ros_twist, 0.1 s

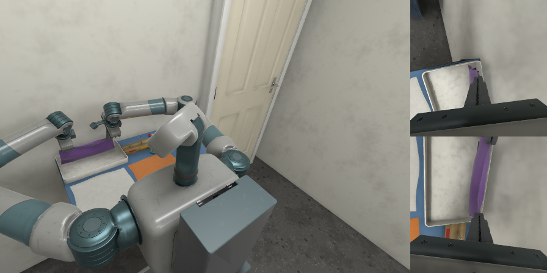R 717 17 904, 50 0 -87, 86 1 50, 3. L 716 219 903, 50 0 -87, 87 1 50, 2. Base. Camera -258 259 1620, 59 -57 -57, -62 -77 14

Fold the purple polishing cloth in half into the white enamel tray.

right_twist: {linear: {x: -0.059, y: -0.005, z: -0.048}, angular: {x: 0.00, y: 0.00, z: 0.00}}
right_gripper: {position: 0.002}
left_twist: {linear: {x: -0.059, y: -0.005, z: -0.056}, angular: {x: 0.00, y: 0.00, z: 0.00}}
left_gripper: {position: 0.000}
cmd_vel: {linear: {x: 0.000, y: 0.000}, angular: {z: 0.00}}
